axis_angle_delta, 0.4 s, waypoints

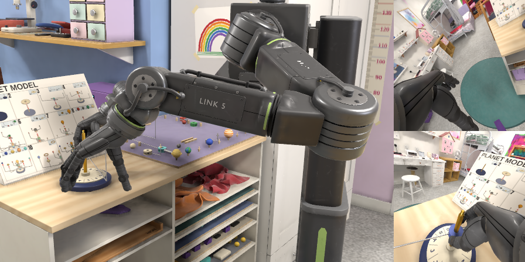R 568 -6 105, 0 45 -89, 100 1 0, 14, tips 14 20 104, 13 57 105, 5 38 53, -8 36 47, -18 35 43. L 287 471 216, 0 0 -100, -99 -17 0, 81, tips 13 10 103, 18 -89 104, 3 -90 105, -11 -90 102, -24 -88 86. Base. Camera -57 1151 525, 23 -93 -27, -97 -25 2

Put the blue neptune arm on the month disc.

right position: -0.1 0.0 -5.2; rotation: -0.25 -0.73 -0.64 0.2; gripper: 0.0; thumb: 0.1 1.6 -0.4; index: 0.2 -1.5 -0.5; ring: 0.0 -0.1 0.0; little: 0.0 0.0 0.0
left position: 0.0 0.0 0.0; rotation: 0.96 -0.27 0.01 0.1
